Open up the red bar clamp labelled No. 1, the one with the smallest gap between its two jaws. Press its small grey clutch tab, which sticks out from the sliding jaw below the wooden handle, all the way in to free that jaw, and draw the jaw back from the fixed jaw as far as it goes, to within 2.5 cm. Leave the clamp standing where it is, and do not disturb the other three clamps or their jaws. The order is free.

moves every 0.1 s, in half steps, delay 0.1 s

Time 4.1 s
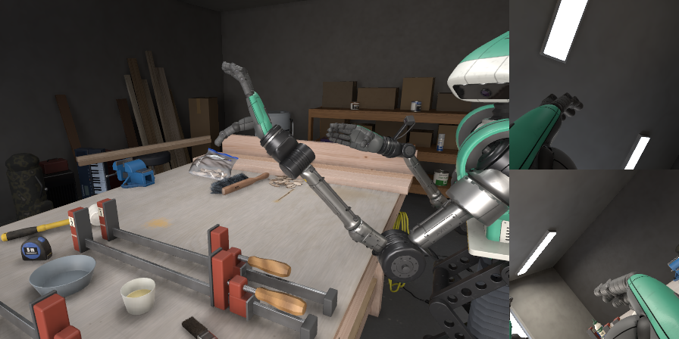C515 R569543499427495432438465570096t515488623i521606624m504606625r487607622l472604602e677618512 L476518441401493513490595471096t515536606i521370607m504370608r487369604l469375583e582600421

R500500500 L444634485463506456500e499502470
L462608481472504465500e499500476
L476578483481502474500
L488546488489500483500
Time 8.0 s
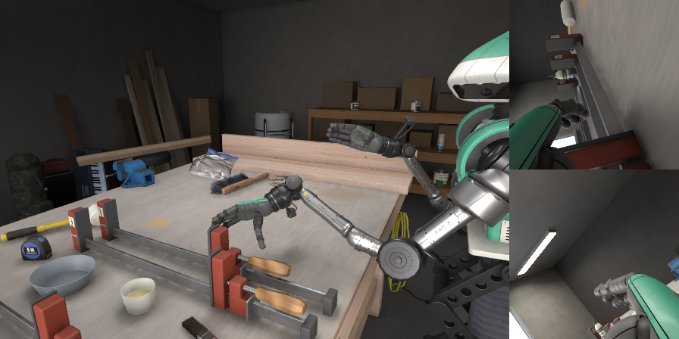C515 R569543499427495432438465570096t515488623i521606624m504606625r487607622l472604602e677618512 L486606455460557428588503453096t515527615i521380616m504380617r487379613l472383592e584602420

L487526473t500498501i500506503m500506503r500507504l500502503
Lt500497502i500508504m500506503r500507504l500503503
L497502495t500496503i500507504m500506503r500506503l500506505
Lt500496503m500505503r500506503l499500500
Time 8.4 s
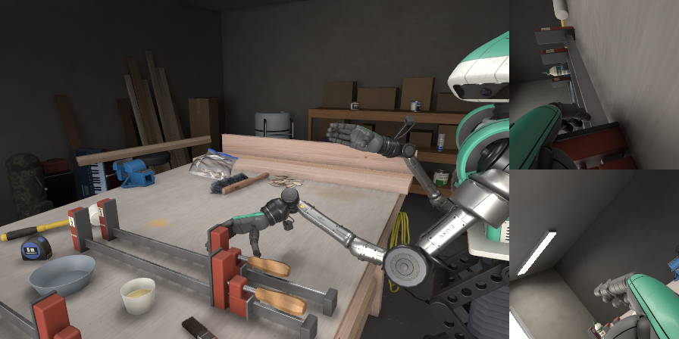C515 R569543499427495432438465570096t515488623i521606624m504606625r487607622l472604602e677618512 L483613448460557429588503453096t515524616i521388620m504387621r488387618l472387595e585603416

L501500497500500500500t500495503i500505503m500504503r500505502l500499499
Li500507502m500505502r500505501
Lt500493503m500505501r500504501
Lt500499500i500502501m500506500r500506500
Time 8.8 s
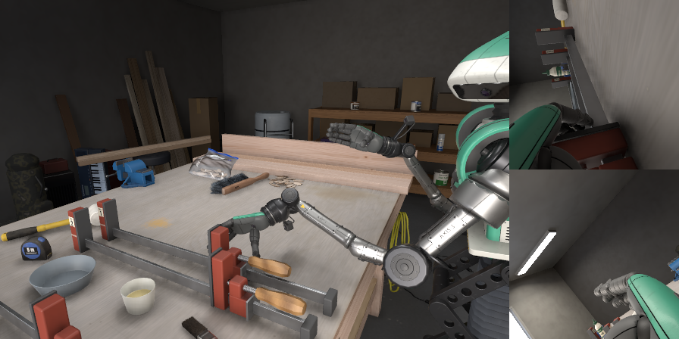C515 R569543499427495432438465570096t515488623i521606624m504606625r487607622l472604602e677618512 L483613448459557429588503453096t515519620i521395624m504393625r488394621l472387595e585603416

Li500505500m500505500r500506500
Li500506500m500505500
Lm500506500r500501500
Li500498500m500505500
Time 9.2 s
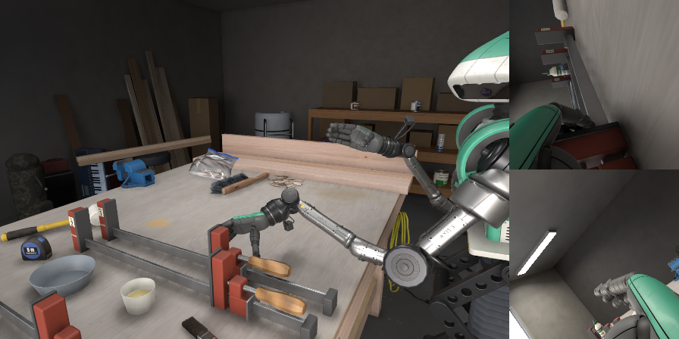C515 R569543499427495432438465570096t515488623i521606624m504606625r487607622l472604602e677618512 L483613448460557429588503453096t515519619i521401625m504399625r488400621l472386595e585603416

Li500501501m500500501r500501500
Lt500485504i500511501m500503500r500503501
Lt500470506i500520501m500508500r500505501
Lt500460505i500524501m500513500r500507501l500501501
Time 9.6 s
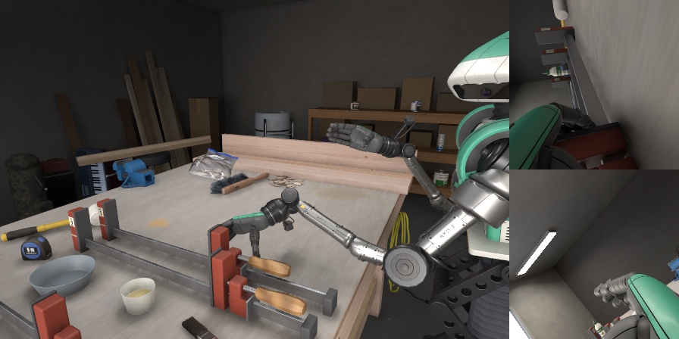C515 R569543499427495432438465570096t515488623i521606624m504606625r487607622l472604602e677618512 L483613448460557429588503453096t515518620i521402625m504400626r488400621l472386595e585603416

Li499524501m500513500r500507501
Lt501465503i499524500m500514500r500507501l500501501
Li499525500l500501501
L501500497500500500500l500502502
L501506497496500491500i500523500m500512500
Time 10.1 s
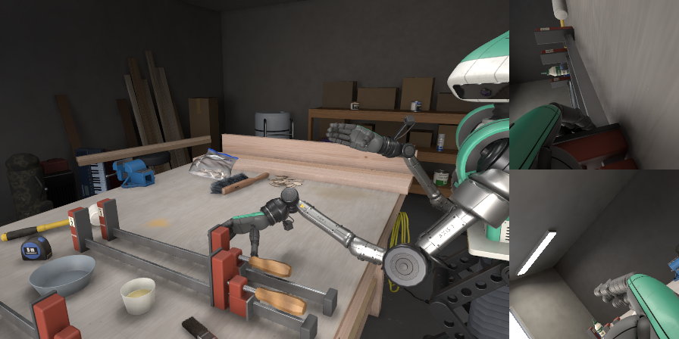C515 R569543499427495432438465570096t515488623i521606624m504606625r487607622l472604602e677618512 L483613448460557428588503453092t515512622i521405625m504404625r488403622l472387596e585603416

L505510496489502483500
L517512489i500524500l499500500
L531512481496500491500t497466502i501526500l500507505
L546512471
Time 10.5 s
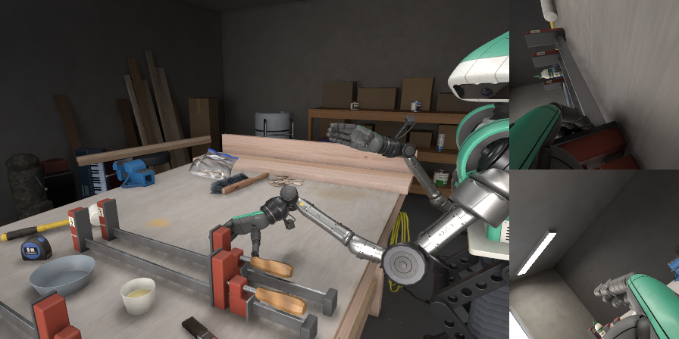C515 R569543499427495432438465570096t515488623i521606624m504606625r487607622l472604602e677618512 L485613447462556426588496452092t519511623i519404625m502403625r487403622l472389598e584602417

L556512464t494467501m502514499
L559512462
L559512462t493467501i502527500l500502501
L558512463
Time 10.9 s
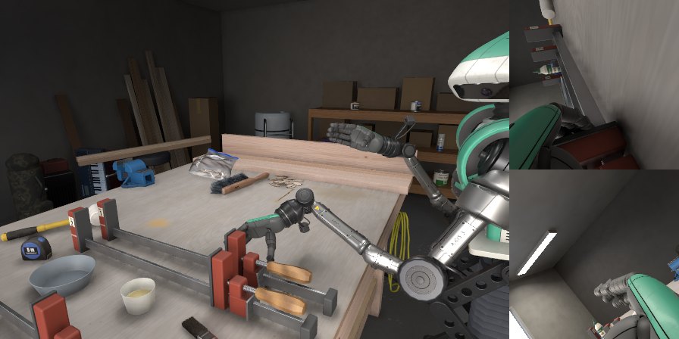C515 R569543499427495432438465570096t515488623i521606624m504606625r487607622l472604602e677618512 L496613441463556426588495452092t519511623i519404625m502403625r487403622l472393600e590607409

L554512465t491467501
L543512470
L530512479t490467501m503513500r501506500l499502502
L520512486
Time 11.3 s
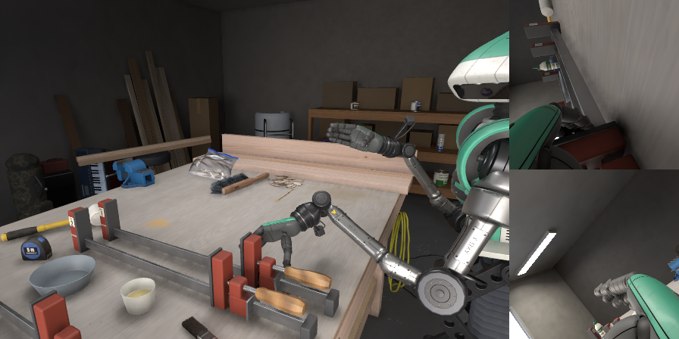C515 R569543499427495432438465570096t515488623i521606624m504606625r487607622l472604602e677618512 L505613436463556426588495452092t518510623i519403625m502403625r487403622l473393600e597610402

Lt489468501i503528500m503515500
Li503529501r502508501l499501501
hold
L504510494t493477502i502522501m502512500r501506501l499500500
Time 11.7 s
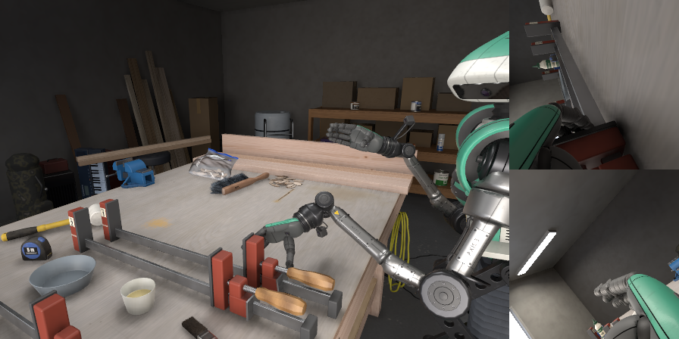C515 R569543499427495432438465570096t515488623i521606624m504606625r487607622l472604602e677618512 L506613435463556426588496453092t517510623i519402625m503402625r487402622l472391599e599611401

L500510496t497492501i501508501m501504500r500502500l500501501
L497510499t500501500i500499500m500499500r500499500l500499500
L498508501t500501500r500498500l500498499
L499502503t500501500i500498500m500498500r500498500
L503494512503500496500t501498501i500498500m500498500r500498500l500497497
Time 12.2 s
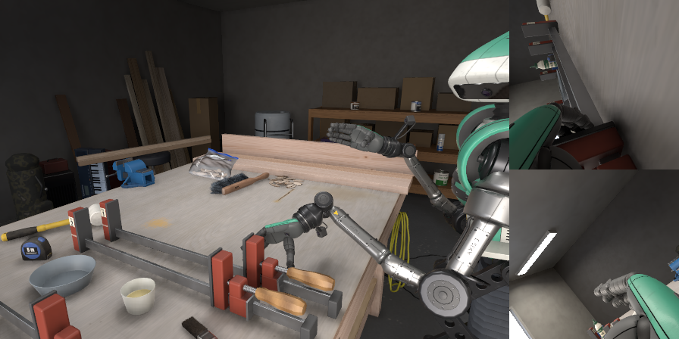C515 R569543499427495432438465570096t515488623i521606624m504606625r487607622l472604602e677618512 L506614435464556426588494453096t516515622i519400624m503400625r487401622l472391599e598611401

L509484522505500496500t500499500i500494499m500495500r500494500l500496497
L516466537508500494500t499504498i501489497m500489498r500489497l500492493
L523450547514500491500t498510494i502486493m500485494r500485494l498489490
L528434553521500488500t500513491i502484490m500483490r501483490
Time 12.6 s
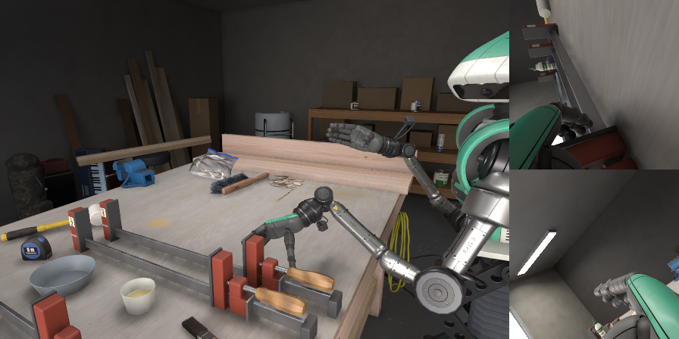C515 R569543499427495432438465570096t515488623i521606624m504606625r487607622l472604602e677618512 L508611439466560427588493453096t517517621i519394623m503395625r487394621l472386595e597610405

L530422552524500486500t499512492i501489492m501490492r501489493
L529414546528500484500t497506495i501491493m501491493r501492494l499496495
L525414537529500481500t499503498r500495496l499496495
L519428524523500484500l499497497
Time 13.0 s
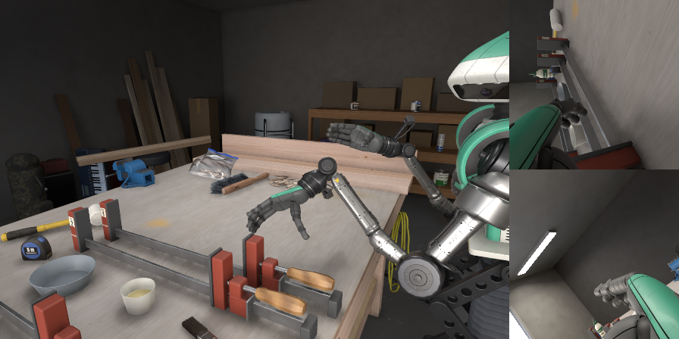C515 R569543499427495432438465570096t515488623i521606624m504606625r487607622l472604602e677618512 L514596449472574438587493452096t515531612i521378614m504379615r488379612l470378587e592608417

L511446514517500489500l500499499
L505470506511500495500l501502502
Ll501503504
hold
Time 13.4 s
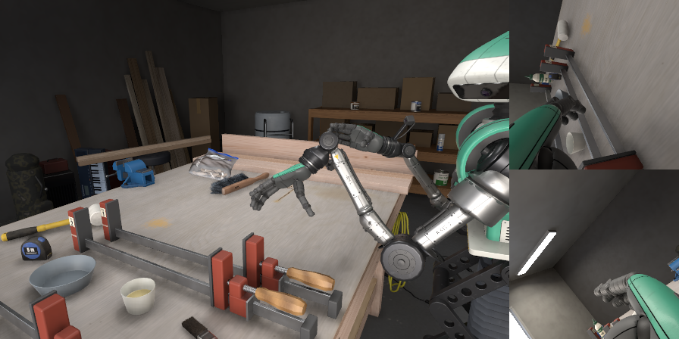C515 R569543499427495432438465570096t515488623i521606624m504606625r487607622l472604602e677618512 L517585454478583449586492450096t515531612i521376612m504375613r488375609l470376585e586603426

hold
hold
Ll500501501
L500502500
hold
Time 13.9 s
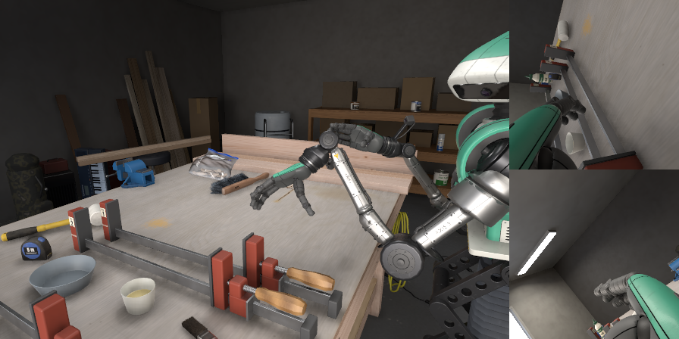C515 R569543499427495432438465570096t515488623i521606624m504606625r487607622l472604602e677618512 L517585454478583449587492450096t515531612i521376612m504375613r488375609l471379589e586603426

hold
hold
hold
hold
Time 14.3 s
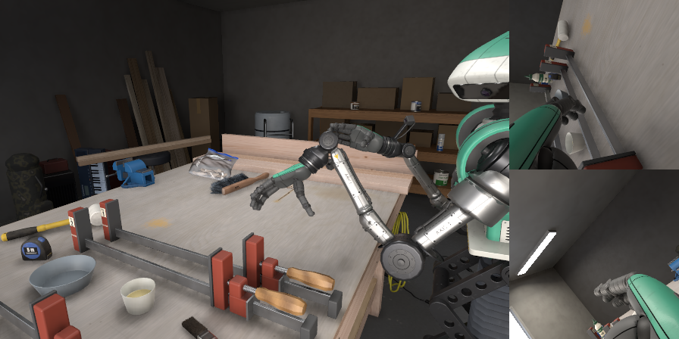C515 R569543499427495432438465570096t515488623i521606624m504606625r487607622l472604602e677618512 L517585454478583449587492450096t515531612i521376612m504375613r488375609l471379589e587603426

hold
hold
hold
hold
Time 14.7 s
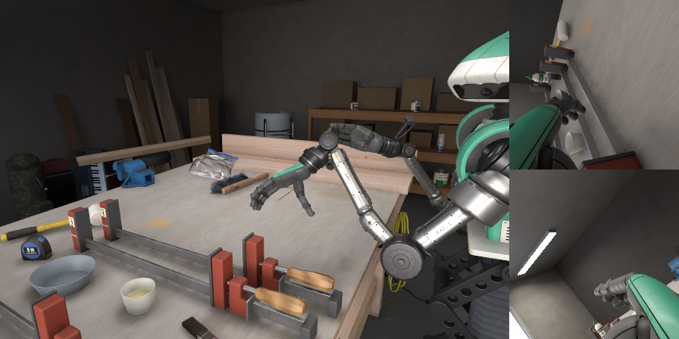C515 R569543499427495432438465570096t515488623i521606624m504606625r487607622l472604602e677618512 L517585454478583449587492450096t515531612i521376612m504375613r488375609l471379589e587603426

done
